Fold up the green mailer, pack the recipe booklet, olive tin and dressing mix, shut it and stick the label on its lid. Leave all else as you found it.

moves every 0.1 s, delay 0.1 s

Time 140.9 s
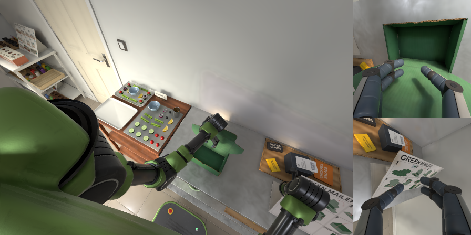C554 R636670276582557504556423469033t500474645i512524647m488524646e548658208 L550701350528595487425530559034t500526645i512475647m488475647e483652290 E529553

hold
hold
B499497504
B497491515
B495482530
B493473544
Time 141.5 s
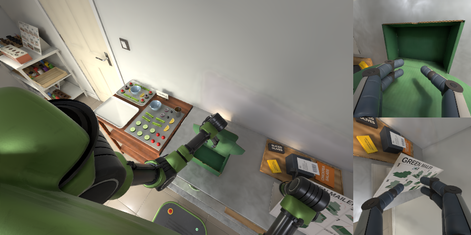C554 R636669276582557504556423470033t500474645i512524647m488524646e549658207 L550701349528595486425531559034t500526645i512475647m488475647e484652289 E529553

B491465555
B489459565
B489455572
B489452577
B489452578
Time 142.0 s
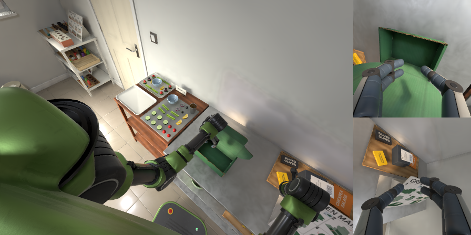C553 R636670277582557504556423469033t500474645i512524647m488524646e549659209 L550701350528595487425530559034t500526645i512475647m488475647e483652291 E529553

B489453576
B489456571
B490461564
B492467554
B493474542
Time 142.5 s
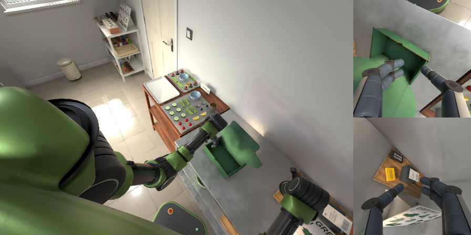C553 R635670277582558504556423469033t500474645i512524647m488524646e548659209 L550701351528595487425530559034t500526645i512475647m488475647e482652292 E529553

B495483528
B497492514
B497496509
B492493516
B485487530
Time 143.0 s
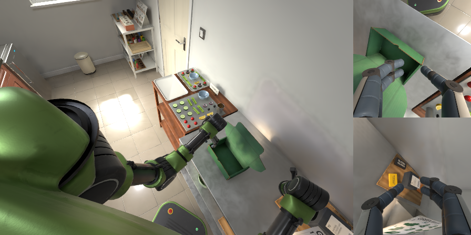C554 R636670276582557504556423470033t500474645i512524647m488524646e548658207 L550701349528595486425531559034t500526645i512475647m488475647e483652290 E529553

B478480544
B473475557
B468470566
B465467573
B464465577
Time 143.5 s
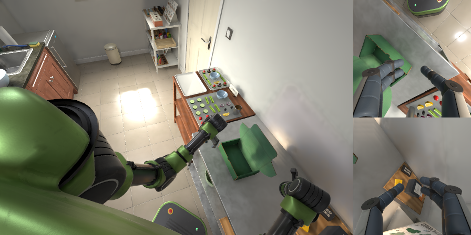C554 R636669276582557504556423469033t500474645i512524647m488524646e548658208 L550701350528595487425531559034t500526645i512475647m488475647e483653290 E529553

B465465578
B465467575
B467469570
B471472562
B476477552
